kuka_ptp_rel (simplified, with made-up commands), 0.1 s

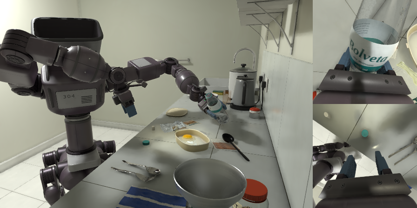R joints 153 29 -100 101 -65 49 5, 559 198 172, -1 31 -95, 100 1 -1, 52. L joints -42 86 53 110 -2 -16 -124, 625 638 129, 92 17 -35, -11 -76 -64, 60. Torso joints 88. Camera 1452 -59 449, -89 38 -26, 40 92 -2

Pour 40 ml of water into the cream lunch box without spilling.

L: PTP_REL {A1 2.66, A2 -1.27, A3 -1.48, A4 -0.75, A5 0.45, A6 1.28, A7 2.11}
L: GRIP(56.7)
